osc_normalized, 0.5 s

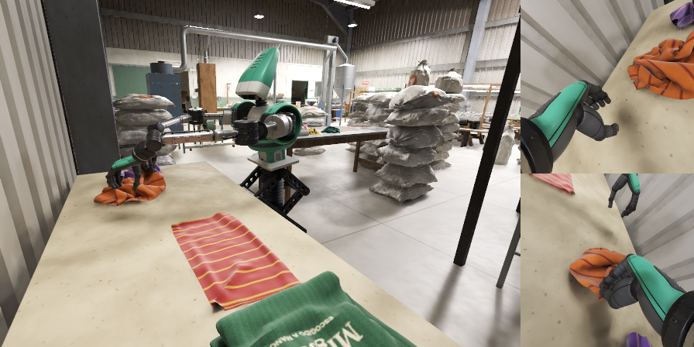R 628 -73 914, 4 4 -100, 58 81 5, 0, tips 16 35 123, 21 47 124, 4 44 124, -13 47 122, -28 49 110. L 745 210 944, 13 -10 -99, -80 57 -17, 46, tips 15 -16 124, 21 -77 126, 4 -77 125, -13 -77 122, -28 -79 109. Base. Camera 755 1227 1268, -47 -83 -29, -87 49 1

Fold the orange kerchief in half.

[-0.077, -0.019, 0.406, 0.059, -0.056, -0.174, 1.00, 0.000, 0.000, 0.000, 0.000, 0.000, 0.000, 0.000, 0.000, 0.000, 0.000, 0.000, 0.000, 0.000, 0.000, 0.000, -0.172, 0.067, 0.024, 0.020, 0.015, 0.002, 0.05, 0.000, 0.000, 0.000, 0.000, 0.000, 0.000, 0.000, 0.000, 0.000, 0.000, 0.000, 0.000, 0.000, 0.000, 0.000, 0.000, 0.000, 0.000]
